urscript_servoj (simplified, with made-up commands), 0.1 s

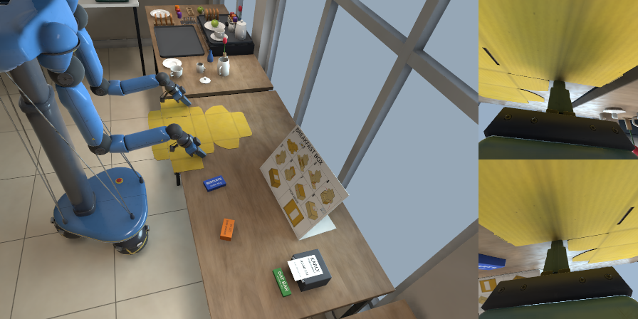R joints 0 -1 101 0 -63 0, 564 -216 798, 60 0 -80, 0 100 0, 0. L joints -1 -1 101 0 -63 0, 565 212 798, 60 0 -80, 0 100 0, 0. Torso joints 658. Base. Camera 330 -1303 1971, 25 63 -73, 96 -28 9
right: servoj([-0.0029, -0.0132, 1.7571, -0.0065, -1.1038, 0.0052])
right: rq_move(255)
left: servoj([-0.0090, -0.0147, 1.7559, -0.0033, -1.0947, 0.0075])
left: rq_move(255)
set_torso([0.658])
set_base([0.000, 0.000, 0.0000])

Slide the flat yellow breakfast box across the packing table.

right: servoj([-0.0039, -0.0138, 1.7608, -0.0001, -1.1191, -0.0031])
right: rq_move(146)
left: servoj([-0.0074, -0.0098, 1.7596, -0.0042, -1.1223, 0.0160])
set_base([0.000, 0.000, 0.0001])
